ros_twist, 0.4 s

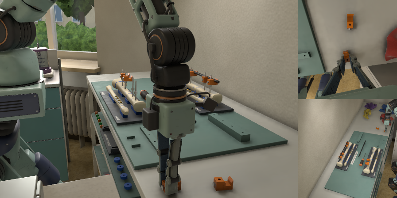R 336 -392 25, 0 0 -100, 6 -100 0, 17. Base. Camera 131 -843 357, 32 90 -29, 94 -34 0

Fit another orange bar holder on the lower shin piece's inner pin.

twist: {linear: {x: 0.003, y: 0.027, z: 0.067}, angular: {x: 0.00, y: 0.00, z: 0.00}}
gripper: {position: 0.009}
cmd_vel: {linear: {x: 0.000, y: 0.000}, angular: {z: 0.000}}
